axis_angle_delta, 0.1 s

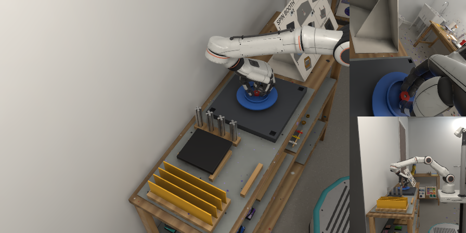R 628 71 86, 0 -1 -100, -76 -65 0, 17, tips 19 49 176, 34 88 178, 8 86 177, -14 61 80, -31 59 72. Base. Camera 158 1031 1159, 47 -48 -74, -81 -56 -15

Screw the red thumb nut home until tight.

position: 0.0 0.1 -0.3; rotation: 0.69 0.71 0.13 0.5; gripper: 0.2; thumb: 0.2 0.5 -0.1; index: 0.0 -0.4 -0.1; middle: 0.0 -0.3 -0.1; ring: 0.0 0.0 0.0; little: 0.1 0.0 0.1
base: 0.0 0.0 0.0
